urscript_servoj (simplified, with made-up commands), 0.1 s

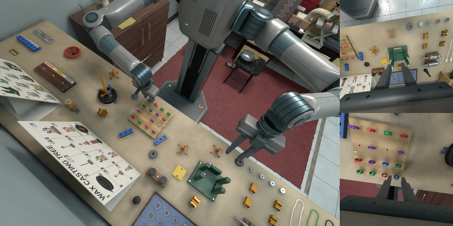R joints 75 19 -88 102 -92 92 82, 507 -19 904, -22 -1 -97, 1 -100 0, 35. L joints 98 70 -84 108 -93 89 -142, 604 454 1120, 26 0 -97, 0 100 0, 35. Torso joints 759. Base. Camera 906 287 1696, -44 -18 -88, -58 81 12
right: servoj([1.3124, 0.3319, -1.5342, 1.7727, -1.6108, 1.6055, 1.4314])
right: rq_move(185)
left: servoj([1.7141, 1.2293, -1.4707, 1.8901, -1.6231, 1.5613, -2.4822])
left: rq_move(185)
set_torso([0.759])
set_base([0.000, 0.000, 0.0000])

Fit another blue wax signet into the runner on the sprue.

right: servoj([1.2853, 0.3321, -1.5492, 1.7595, -1.6408, 1.5829, 1.4254])
set_base([0.000, 0.000, -0.0002])
